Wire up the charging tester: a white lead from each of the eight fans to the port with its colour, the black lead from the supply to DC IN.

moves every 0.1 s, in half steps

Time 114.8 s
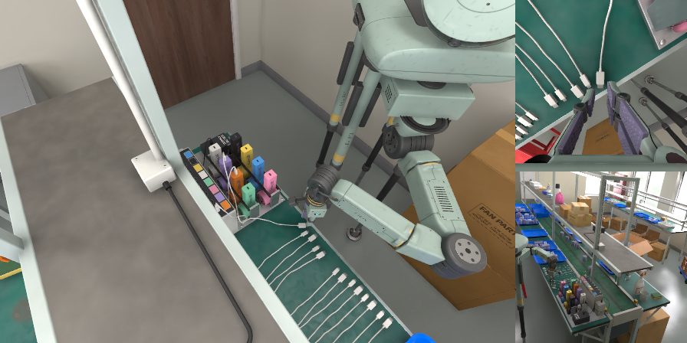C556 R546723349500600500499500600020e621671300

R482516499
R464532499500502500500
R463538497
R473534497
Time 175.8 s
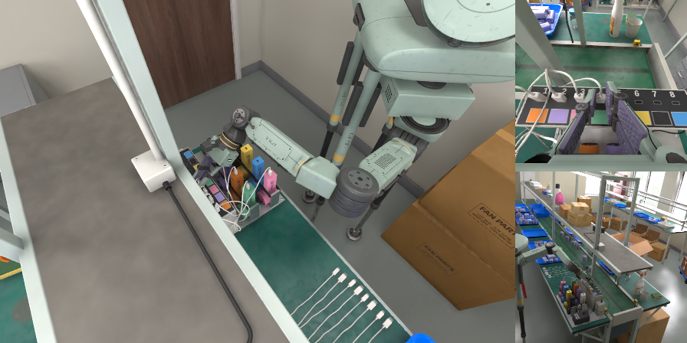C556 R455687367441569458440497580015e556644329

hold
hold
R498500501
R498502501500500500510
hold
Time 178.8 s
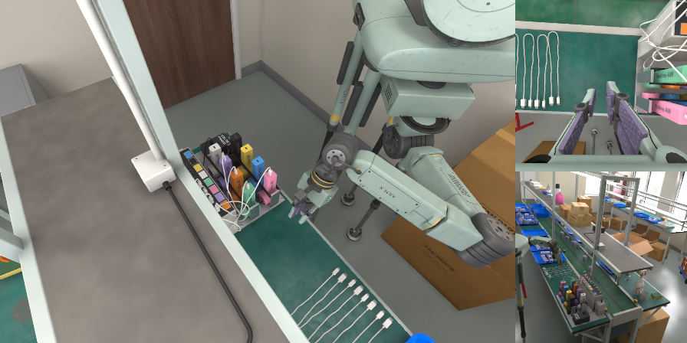C556 R533684332475595482438498578018e625650301

R582562450510498483500
R584562449510498483500e590532511
R584564449511500485500e591516520
R581564451511498485500
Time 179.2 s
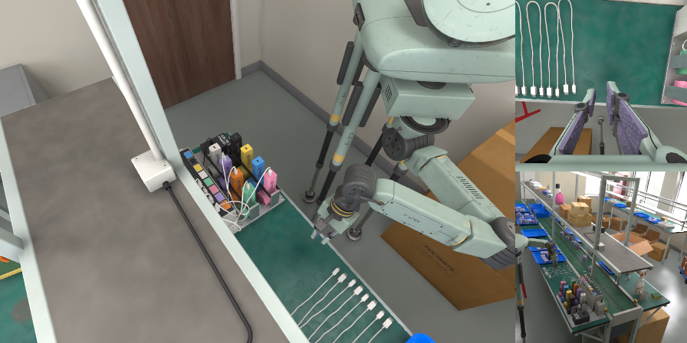C556 R550697322485598489437499578018e644657303

R577568453511498485500
R568576458511498485500
R557580463509500486500
R544584473507500490500
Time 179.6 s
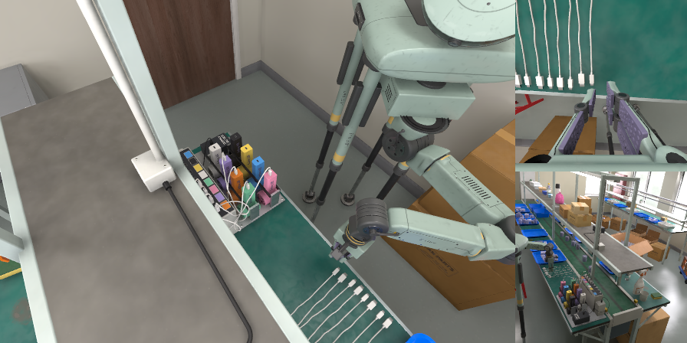C556 R565713313496600497436499577018e656664308

R529574482504500492500
R516548491504498495500
R505518496
hold
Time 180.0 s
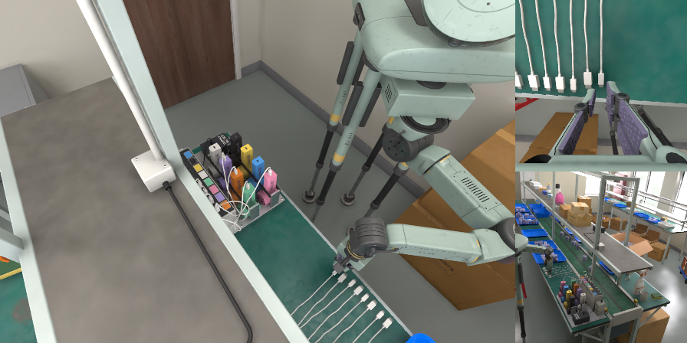C556 R569723310499600500436499577018e659669309

hold
hold
hold
R486516491
R474532482
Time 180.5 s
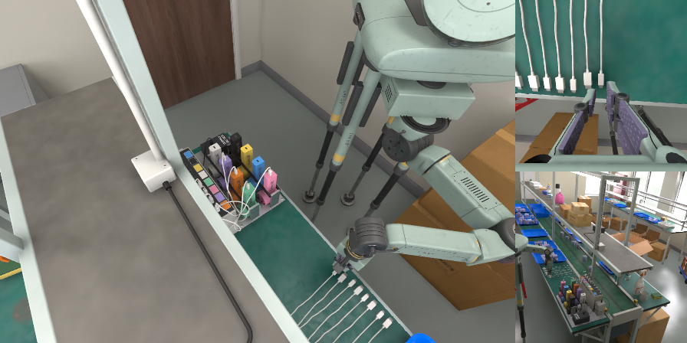C556 R568724310499600500436500577018e658669308

R471538481
R479536485499502498500
R489530491
R495526496
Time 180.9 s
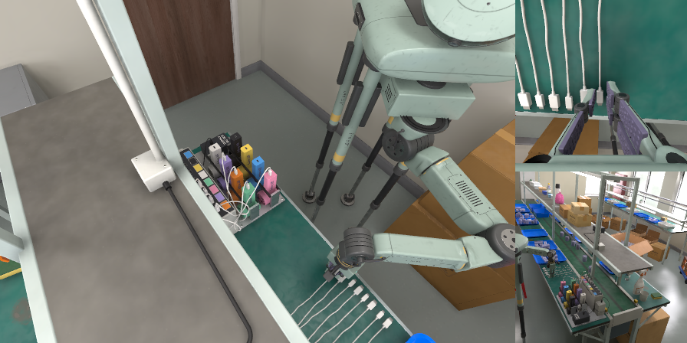C556 R563731307500600500436500577018e653672306

R497516500
R498508501
R498502501
R500504503
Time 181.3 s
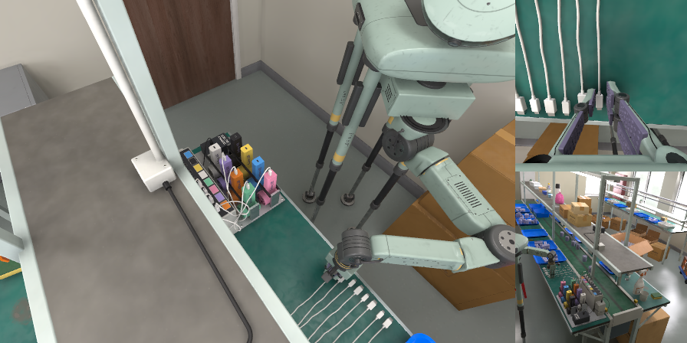C556 R563734307500600500436500577018e653674306

R500502503500500500482
hold
hold
hold
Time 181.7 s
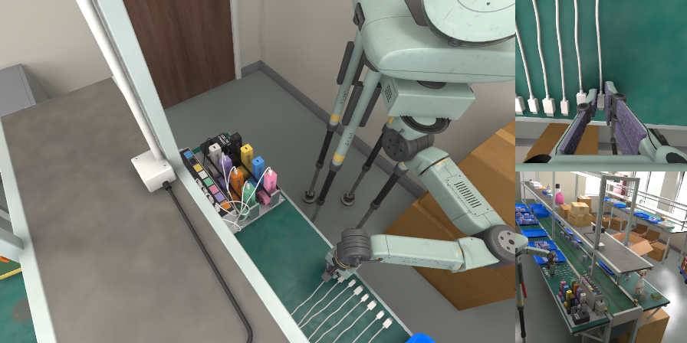C556 R563734307500600500436500577012e653674306

hold
hold
hold
hold
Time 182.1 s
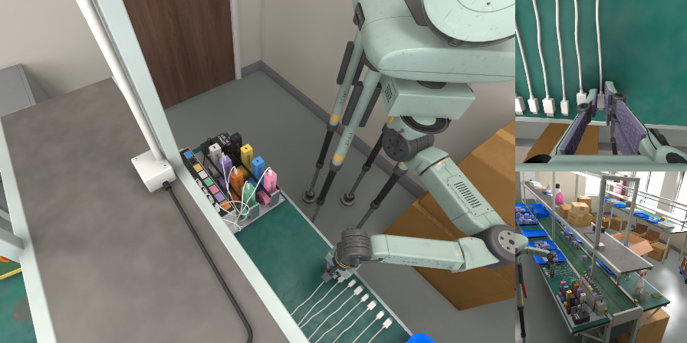C556 R563734307500600500436500577011e653674306

R492456503498500504500e502488499
R484414509496500505500e495468496
R473392517493500508500e481454491
R463398524493500508500
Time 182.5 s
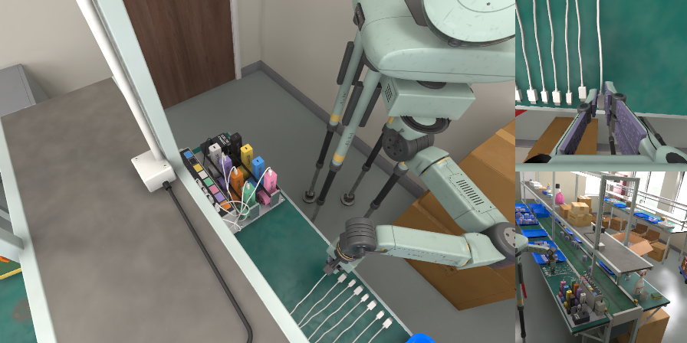C556 R560720308497600497436500577011e652668306

R452402530493502510500
R448404533491502511500
R444408536491502511500
R441408538491502511500
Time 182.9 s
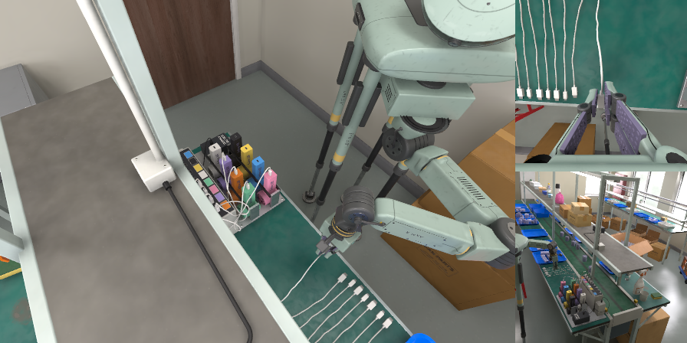C556 R550700315489599491437500578011e643657303

R440408537491502511500
R440410537491502511500e443448497
R441412538492500513500e440452499
R437414543492500513500
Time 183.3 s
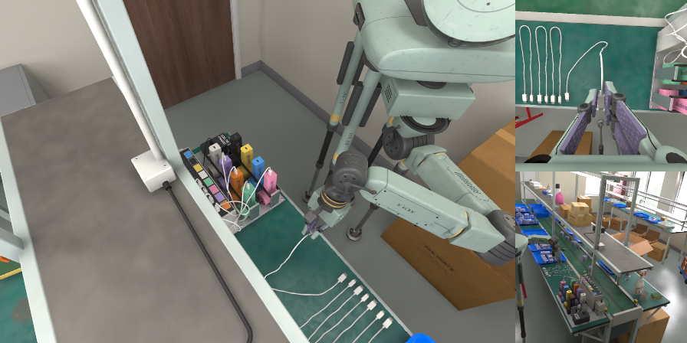C556 R537681323481597485438500578011e631646303

R435422547491502511500
R431432555491502511500
R428446560491502511500
R425456567491502514500
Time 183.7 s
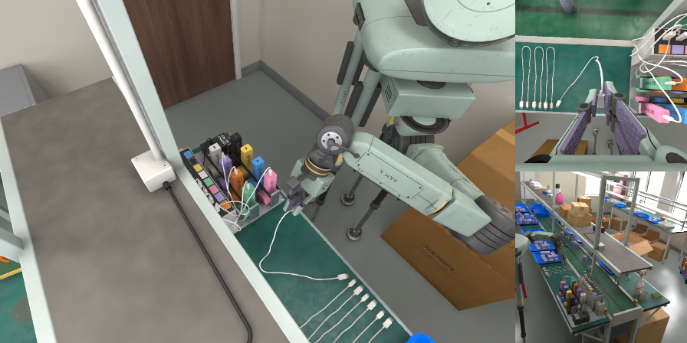C556 R523667334473594479438500579011e616634305

R423470574491502514500
R422482577492502513500e414466528
R423492578491502511500e403490526
R423498581492502513500e394504528
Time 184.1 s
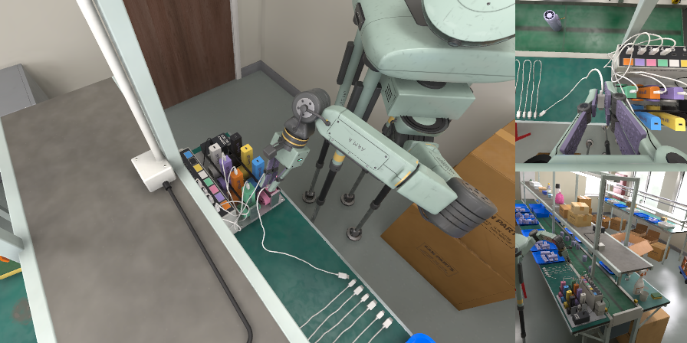C556 R507662349465590473439500579011e598627311

R424504586492500513500e398498537
R424504586491500514500e399502544
R424504586489502513500e397512548
R423506584492502513500e404508555
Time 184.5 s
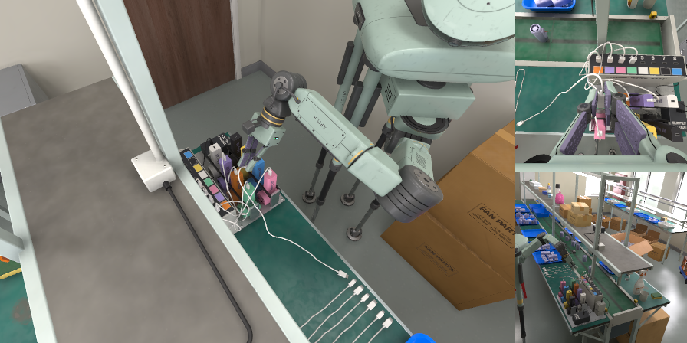C556 R491663367458585467440500580011e576628320

R424506583492502513500e417494563
R426504582491502514500e426490569
R424508583491502514500
R422514580492502513500
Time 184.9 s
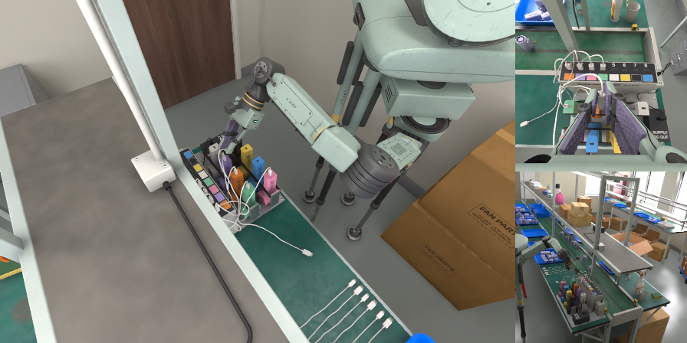C556 R476664384450578463440500580011e559627335

R423524574491502511500
R425536567491504511500
R433554557493504510500
R442568543496502508500
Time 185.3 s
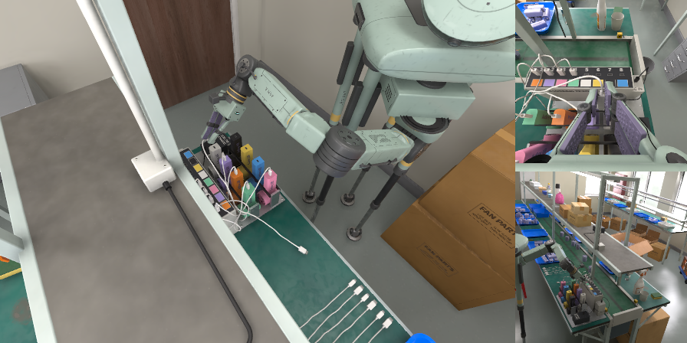C556 R461671398444572459441501581011e547630350

R456578527
R472576516500500503500
R486550505
R496520501
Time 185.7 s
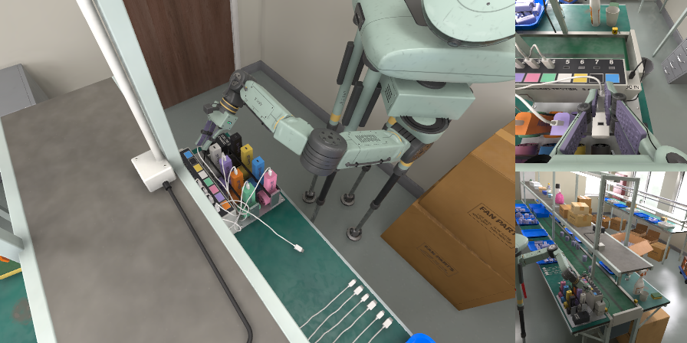C556 R454685403443570458441500581011e541638355

hold
hold
R502514499
R504524502
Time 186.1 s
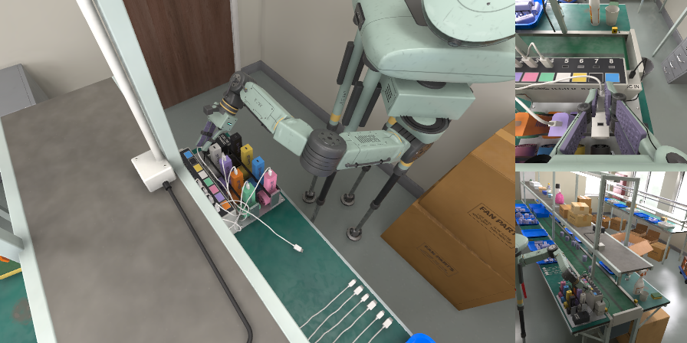C556 R454686403443571458441500581011e541638355

R509518506
R514500512
R518490514
R524488519
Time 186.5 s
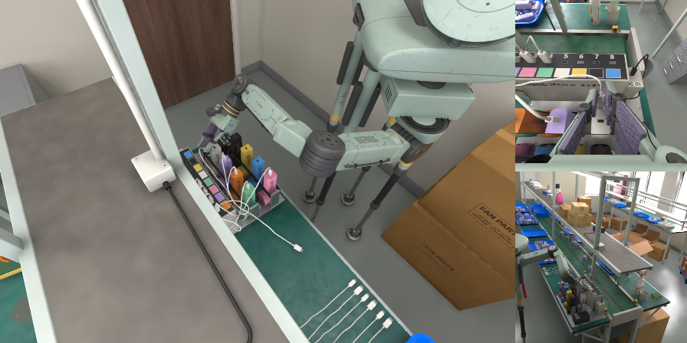C556 R455688404442569458441500581011e541638355

R523484518
R518480514500502497500
R515480511
R517486513500500500500
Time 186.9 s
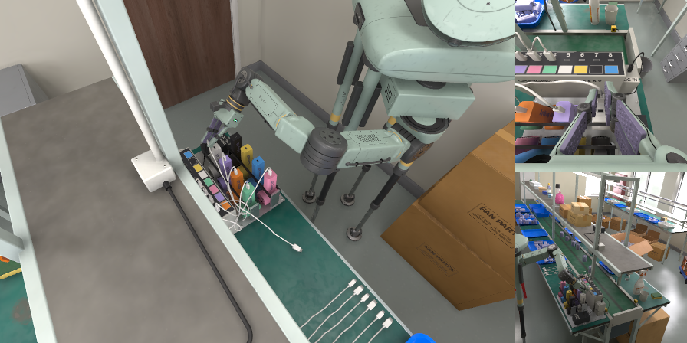C556 R459685407442570458442500581011e541636355

R514498509
R511504509498500501500
R506504505
R502500503
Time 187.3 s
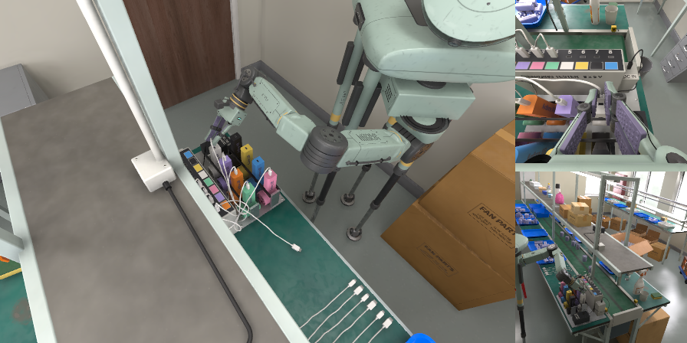C556 R461685408442569458441500581011e541636356

hold
hold
hold
R503506500500498507500
R506510501499498513500
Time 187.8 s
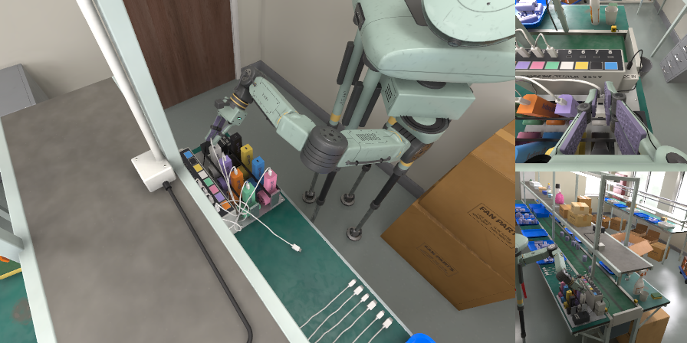C556 R462685408441568457441499581011e541636356

R506512501498498511500
R503510500
R501512502
R500514500
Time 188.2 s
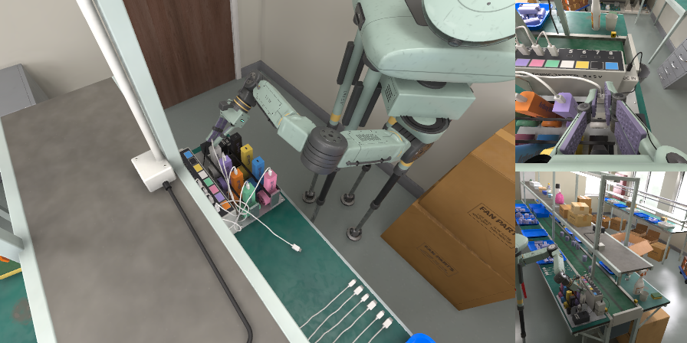C556 R462686408437564456440496580011e541636355

R500514500
hold
hold
R501502502
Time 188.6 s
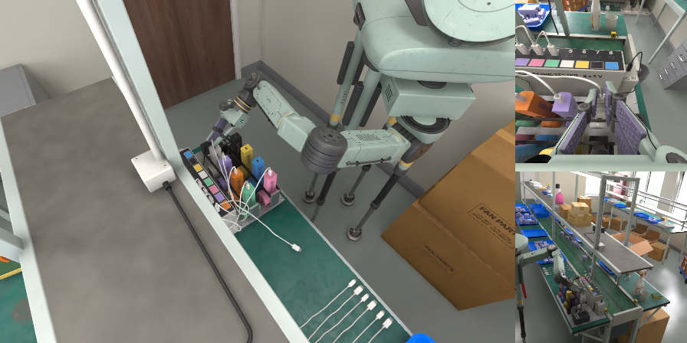C556 R462687409437564456440496580011e541637355

R501492502
R501490502
hold
R502490503
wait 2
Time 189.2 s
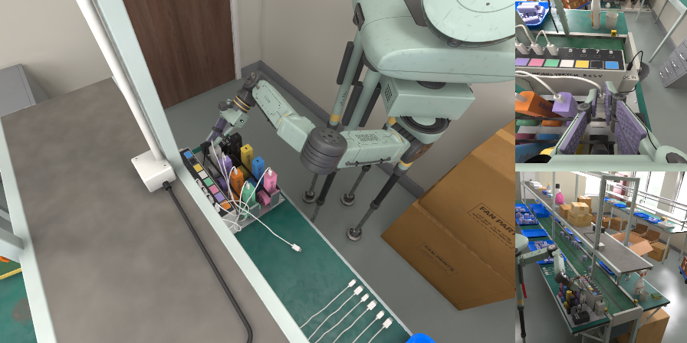C556 R462687408438565456440497580011e541636355

R504492505496500505500
R505496506493502510500
hold
hold
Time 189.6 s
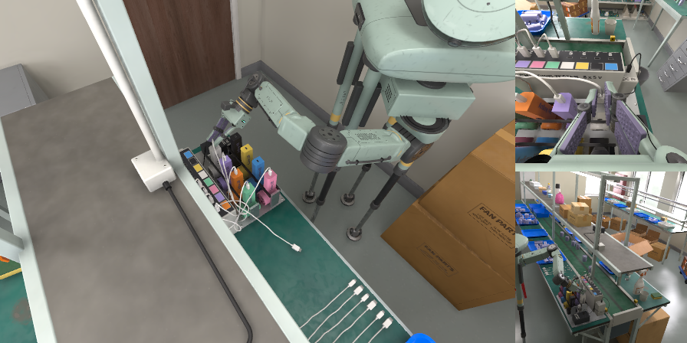C556 R463687409435561455441497581011e541636356

hold
R501496502
R501498502
R501502502
R501504502
R500508503
R500510503
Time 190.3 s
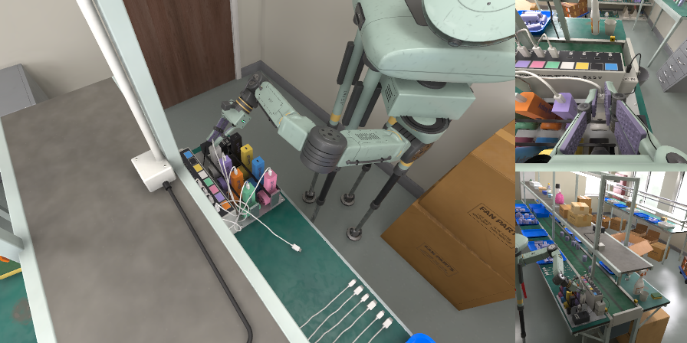C556 R463687409435560454441497581011e541636356

R500512503
R501512502502500499500
hold
hold
